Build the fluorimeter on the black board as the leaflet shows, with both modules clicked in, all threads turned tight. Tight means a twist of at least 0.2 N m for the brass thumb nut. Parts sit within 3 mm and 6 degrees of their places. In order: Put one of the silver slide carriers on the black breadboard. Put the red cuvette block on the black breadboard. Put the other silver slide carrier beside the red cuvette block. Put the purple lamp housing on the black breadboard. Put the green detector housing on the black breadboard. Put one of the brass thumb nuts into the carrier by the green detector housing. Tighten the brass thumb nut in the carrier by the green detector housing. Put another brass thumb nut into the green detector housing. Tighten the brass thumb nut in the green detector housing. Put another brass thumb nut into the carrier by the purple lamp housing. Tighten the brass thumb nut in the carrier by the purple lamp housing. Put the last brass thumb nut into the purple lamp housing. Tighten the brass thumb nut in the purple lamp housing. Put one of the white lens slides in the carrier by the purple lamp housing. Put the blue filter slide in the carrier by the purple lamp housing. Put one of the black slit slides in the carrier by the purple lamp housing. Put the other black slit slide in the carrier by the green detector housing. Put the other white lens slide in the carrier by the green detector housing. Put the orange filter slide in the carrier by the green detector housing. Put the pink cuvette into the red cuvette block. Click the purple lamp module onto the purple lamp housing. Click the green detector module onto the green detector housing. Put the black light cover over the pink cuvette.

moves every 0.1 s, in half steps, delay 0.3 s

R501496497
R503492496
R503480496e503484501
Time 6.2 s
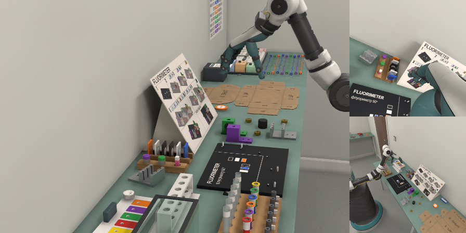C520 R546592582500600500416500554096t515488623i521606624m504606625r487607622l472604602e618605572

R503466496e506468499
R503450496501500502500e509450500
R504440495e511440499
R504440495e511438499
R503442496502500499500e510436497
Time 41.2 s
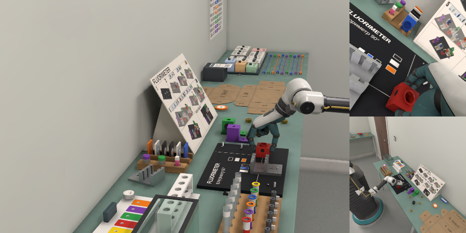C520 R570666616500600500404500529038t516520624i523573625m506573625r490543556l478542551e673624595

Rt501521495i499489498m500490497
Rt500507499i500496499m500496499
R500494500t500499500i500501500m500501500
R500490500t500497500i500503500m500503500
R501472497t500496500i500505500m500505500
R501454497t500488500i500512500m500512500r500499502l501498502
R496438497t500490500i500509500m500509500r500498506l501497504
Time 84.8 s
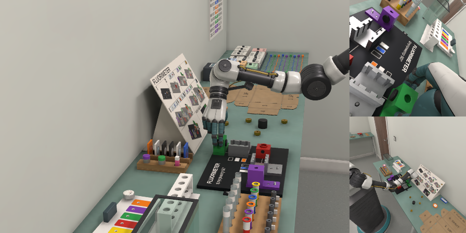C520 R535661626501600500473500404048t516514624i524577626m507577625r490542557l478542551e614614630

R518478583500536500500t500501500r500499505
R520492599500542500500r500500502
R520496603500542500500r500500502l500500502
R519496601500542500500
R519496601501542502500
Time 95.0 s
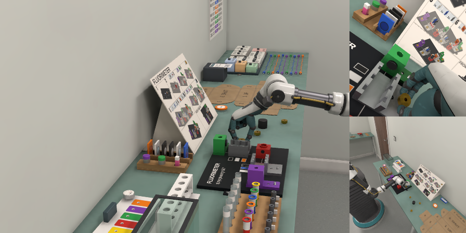C520 R555666635496600497404497527016t515528624i524559626m506560626r490543556l478542551e655625603

R502500499
Rm500495497
R504498498501500497500t500509498i499494498m500497499
R506494494505500493500t500499500i500499500m500500501
R516492487507500492500t500498500i500502500m500502500
R529494475t500495500i499503500m500503500
R540496489t500490500i500511499m500511499r500499502l500499501
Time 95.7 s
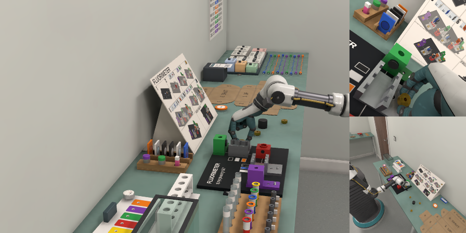C520 R555667635496600497404497527017t515528624i524560626m506559625r490543556l478542551e655626602

R544498526t500493500i499511498m500510497r501496503l501497503
R527498549i498507497r500499505l500499504
R495498549i497498497m500501497r500499504l501499503
R470498507i498494498m500499500r500501505l501499506
R461496458t500501500i500496501m500498501r500499505
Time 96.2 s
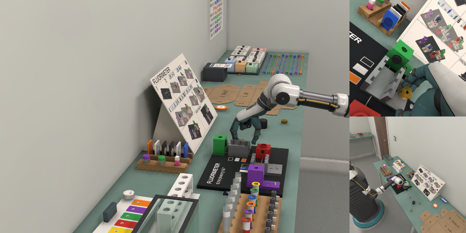C520 R559666634499600500404499527043t515520624i526579626m506577626r490541557l478541552e659626604

R482496434m500497501
R511494446r500500502
R536496491r500500501
R543498540i500499500
R525500562
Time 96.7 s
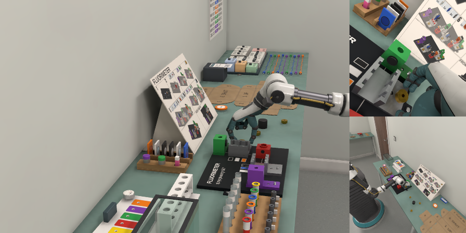C520 R556666634500600499404500527041t515519624i523575625m506575625r490540565l479539559e654626601

R496500555m500493499
R471498509500502500500i499490500m500498500
R463494457i500498500
R481496433m500501500
R511496446
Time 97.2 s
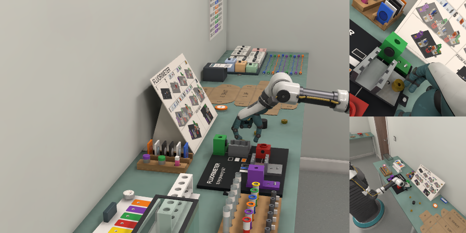C520 R560667640500600499404500527040t515520624i524576625m506574625r490540566l479539559e659624606

R536496491
R544498542
R526498563
R496500555m500492499
R471498509i498491499m500498500
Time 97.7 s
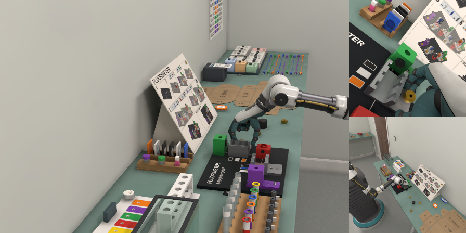C520 R558666632499600500404499528042t515520624i524574625m506579626r490540566l479539559e658627601

R462494455i499498500
R481496433m500501500
R511496446i500501500
R536496494
R542498543
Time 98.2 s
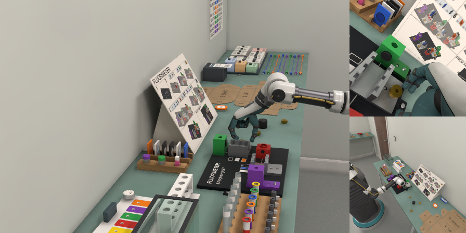C520 R557667638500600499404500528039t515520624i523573625m506573625r490540566l479539559e655625603

R526500563
R496500555i499495500m500493499
R471498509i499491500m500498500
R462494455i500497500
R483496432i500499500m500501500
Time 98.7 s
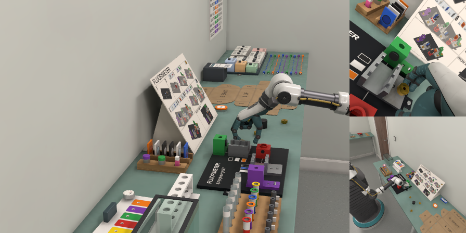C520 R561666638499600500404499528044t515520624i525581626m506575625r490540566l479539559e660625605

R514494447i500501500
R537496493
R542498543
R523500563m500494499
R494500556m500492498
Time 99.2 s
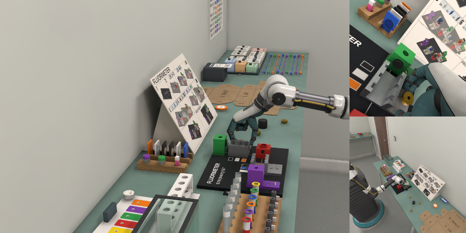C520 R556666632500600500404500528039t515520624i524573625m506574625r490540566l479539559e656627600

R473498513i498491499m500498500
R466494466
R479496450i500499500
R490494465i500501500m500501500
hold
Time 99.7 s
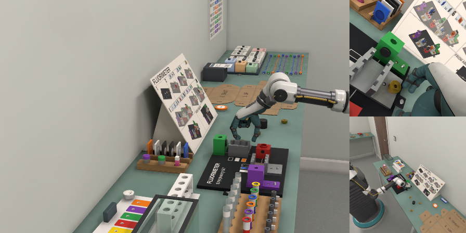C520 R558667641500600499404500528039t515520624i524574625m506573625r490540566l479539559e656624605

hold
R503498501
hold
hold
R516496484
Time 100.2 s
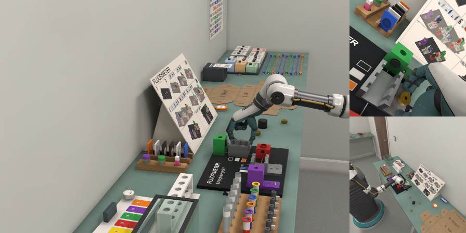C520 R556666634500600500404500528039t515520624i523574625m506574625r490540566l479539559e654626601

R530496479
R539498508
R533498548
R508500557m500493499
R483498535i498491499
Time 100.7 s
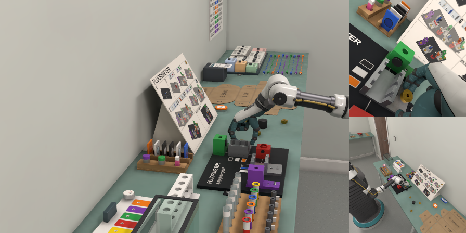C520 R558667633500600500404500528040t515520624i523574625m506576626r490540566l479539559e657627601

R463496482m500499500
R470496441i500499500
R498496437m500501500
R526494465
R542496518
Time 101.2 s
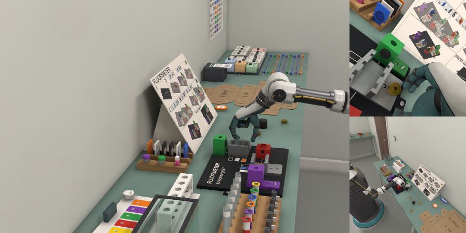C520 R558667640499600499404500528039t515520624i523573625m506573625r490540566l479539559e655624604

R538498557
R509500561i500499500m500492498
R482500537i498491499
R463496479i499495500m500499500
R469496439i500499500
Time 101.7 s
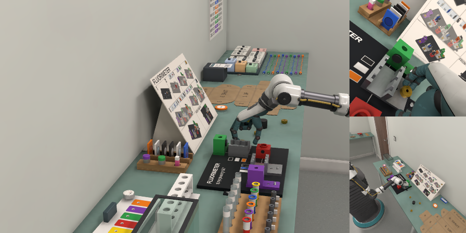C520 R560666635499600500404499527045t515520624i526582626m507577626r490540566l479539559e660626604

R498496437
R525496466i500501500
R543498520
R538498557
R511500562
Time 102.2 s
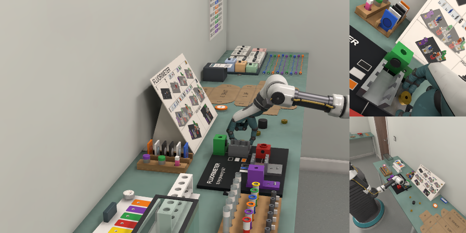C520 R556667633500600500404500528039t515520624i524573625m507574625r490540566l479539559e655627600

R481500536i498491499m500496499
R462496480m500499500
R469494439i500499500
R499496436m500501500
R527496467
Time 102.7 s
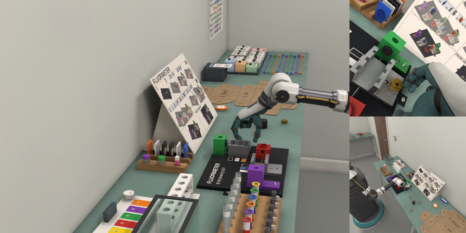C520 R560667641500600499404500528039t515520624i524575625m507574625r490540566l479539559e658624606

R541498521
R536498558
R509500561m499492499
R483500535i498491499
R463496479m500499500
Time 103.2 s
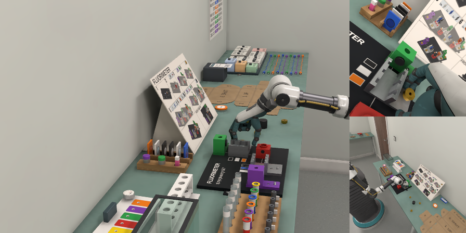C520 R559666632499600500404499528043t515520624i524575625m507581626r490540566l479539559e659627602

R469494439i500499500m500501500
R498494437i500501500
R526496465
R543498520
R536498558
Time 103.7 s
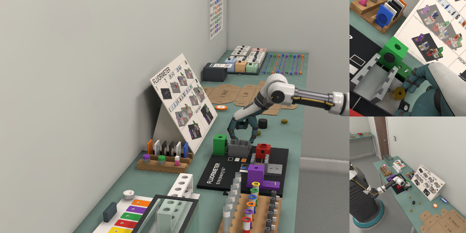C520 R556667636500600499404500528039t515520624i524573625m506573625r490540566l479539559e654626602

R509500561m500492499
R482500537i497491500
R464496481i499495500m500499500
R469494439i500499500
R498496435m500501500
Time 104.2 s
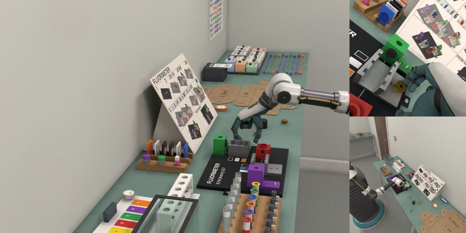C520 R561667639500600500404500528042t515520624i525578625m506575625r490540566l479539559e660624606

R525496466
R543498520
R536498558
R510500560m500492499
R482500537i497491499m500496499
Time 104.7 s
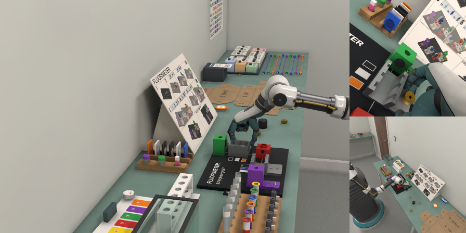C520 R557667631499600500404499528041t515520624i524574625m506577626r490540566l479539559e657628600

R466496489m500499500
R470494455i500499500m500501500
R484496454
hold
R502496495
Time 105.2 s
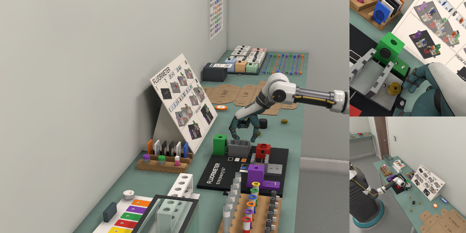C520 R558667640500600499404500528039t515520624i523573625m506573625r490540566l479539559e655624604

hold
hold
R516496487
R531494481
R539496508
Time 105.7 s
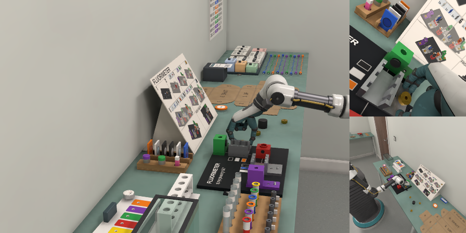C520 R556667634500600500404500528039t515520624i524574625m506574625r490540566l479539559e654627601

R532496546
R508498557i499497500m500493499
R483498535i498491499
R464496481m500499500
R469496439i500499500
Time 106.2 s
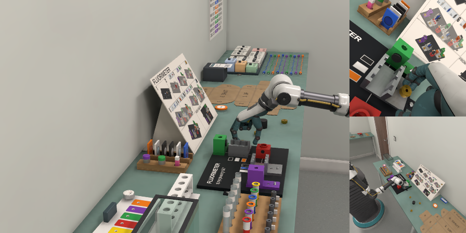C520 R560666636499600500404499527044t515520624i526582626m506577626r490540566l479539559e660626604

R498498437i500501500m500501500
R525496466
R543498520
R536498558
R509500561m500492499
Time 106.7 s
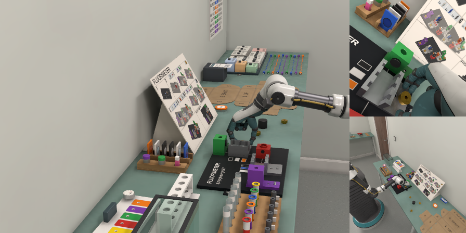C520 R556667633500600500404500528039t515520624i524573625m506574625r490540566l479539559e655627600

R481500536i498491500
R463494479m500499500
R469494439i500499500
R499496436m500501500
R526496465
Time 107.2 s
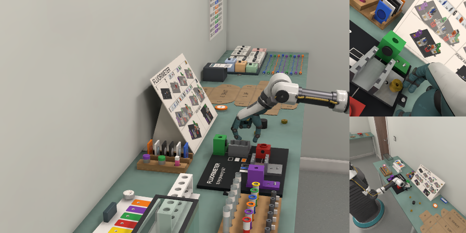C520 R559667641500600499404500528039t515520624i524575625m507573625r490540566l479539559e658624606

R543498520
R536498558
R509500561m499492498
R482500537i497491499
R464496481m500499500
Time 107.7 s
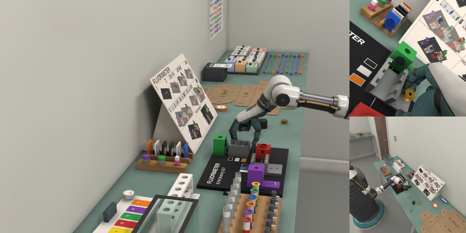C520 R559666632499600500404499528043t515520624i524575625m507581627r490540566l479539559e659627602

R469494439i500499500
R497496436i500501500
R525496466m500501500
R543498520
R538498557
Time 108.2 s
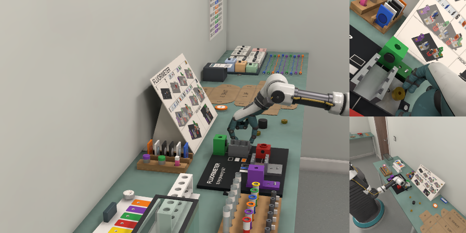C520 R556667636500600499404500528039t515520624i523573625m506574625r490540566l479539559e654626602

R510498560i500499500m500492499
R482500537i498491500
R463496482m500499500
R467496440i500499500
R498494435
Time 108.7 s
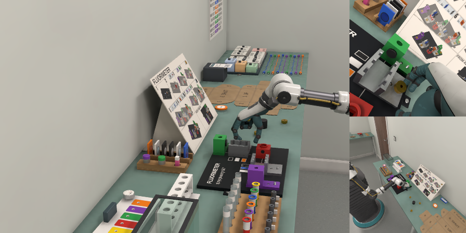C520 R561667639500600500404500528042t515520624i524578625m506575625r490540566l479539559e660624606

R526494465
R543496520
R536500558
R509500561m500492498
R482500537i498491499m500496499
